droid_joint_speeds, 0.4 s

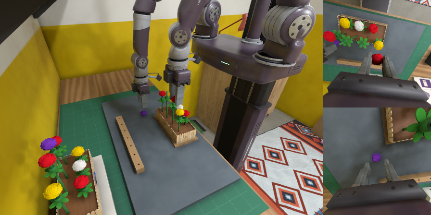R joints -4 48 34 90 1 8 4, 415 -167 95, 0 0 -100, 2 100 0, 41. L joints -22 14 42 102 -2 22 23, 362 71 238, 0 1 -100, 2 100 1, 32. Torso joints 886. Base. Camera 643 526 564, -36 -74 -57, -90 44 0

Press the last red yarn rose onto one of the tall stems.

[0.00, 0.14, 0.01, -0.11, -0.01, -0.04, 0.01, 0.56, -0.34, -0.03, -0.07, -0.02, 0.01, 0.13, 0.33, 0.99, 0.000, 0.000, 0.000, 0.000]
